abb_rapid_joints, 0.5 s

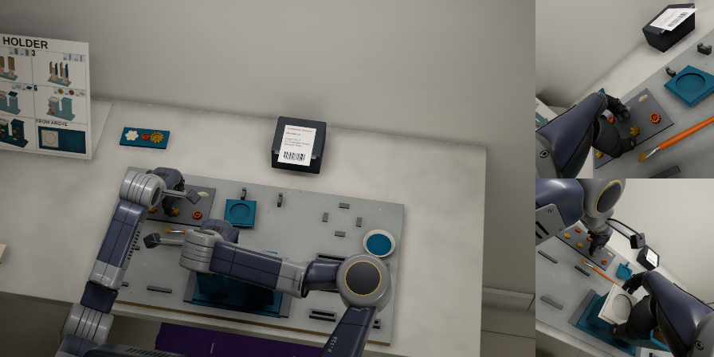R joints 8 106 -94 89 70 -81 85, 510 48 155, -1 1 -100, 100 0 -1, 67, tips 15 6 125, 23 87 126, 6 88 125, -9 40 59, -20 38 55. L joints 12 56 -24 65 15 -80 11, 680 185 67, 0 -1 -100, -100 0 0, 35, tips 15 -22 124, 24 -71 125, 6 -72 125, -10 -41 66, -22 -39 60. Torso joints 487. Base. Camera -309 -246 1621, 57 12 -81, 18 -98 -2
T_ROB_R: MoveAbsJ [7.7,105.8,-94.3,89.0,69.5,-80.6,84.9], vmax, fine, tool0;
T_ROB_R: g_MoveTo 66.8;
T_ROB_R: Set_thumb [15.1,5.5,124.6];
T_ROB_R: Set_index [23.4,87.1,125.5];
T_ROB_R: Set_middle [5.8,87.5,125.1];
T_ROB_R: Set_ring [-9.3,39.8,58.9];
T_ROB_R: Set_little [-20.1,37.6,55.1];
T_ROB_L: MoveAbsJ [11.6,56.0,-23.9,65.0,14.8,-80.2,11.5], vmax, fine, tool0;
T_ROB_L: g_MoveTo 34.6;
T_ROB_L: Set_thumb [15.2,-21.9,124.0];
T_ROB_L: Set_index [23.7,-71.4,125.4];
T_ROB_L: Set_middle [6.3,-71.7,125.2];
T_ROB_L: Set_ring [-9.7,-40.5,65.9];
T_ROB_L: Set_little [-21.6,-39.3,59.6];
Set_torso [487.0];
Set_base [0.0,0.0,0.0];

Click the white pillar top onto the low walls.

T_ROB_R: MoveAbsJ [7.7,105.4,-94.6,89.2,69.1,-80.4,85.1], vmax, fine, tool0;
T_ROB_R: g_MoveTo 53.1;
T_ROB_R: Set_thumb [15.2,8.0,124.6];
T_ROB_R: Set_index [23.4,86.1,125.5];
T_ROB_R: Set_middle [5.8,87.0,125.1];
T_ROB_R: Set_ring [-9.5,39.9,58.8];
T_ROB_R: Set_little [-20.1,38.0,55.6];
T_ROB_L: g_MoveTo 34.4;
T_ROB_L: Set_thumb [15.3,-21.9,124.0];
T_ROB_L: Set_index [23.4,-71.7,125.0];
T_ROB_L: Set_middle [6.2,-71.6,124.8];
T_ROB_L: Set_ring [-10.1,-40.5,65.8];
T_ROB_L: Set_little [-21.2,-39.3,60.0];
Set_base [-0.1,0.0,0.0];
